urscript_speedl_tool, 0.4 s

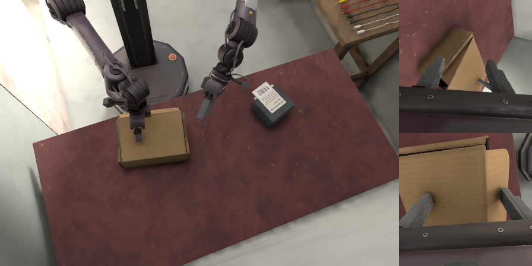R -183 1050 416, -10 99 -11, -13 9 99, 105. L 50 984 437, -37 67 -65, -32 -74 -59, 64. Base. Camera 1975, 3 94 35, 100 -3 0

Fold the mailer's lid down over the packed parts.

speedl(in_tool([-0.004, 0.013, 0.036, -0.13, -0.01, -0.01]), a=5) # right
rq_move(14) # right
speedl(in_tool([-0.001, 0.000, -0.002, 0.00, 0.00, 0.00]), a=5) # left
rq_move(107) # left
set_base([0.000, 0.000, 0.000])
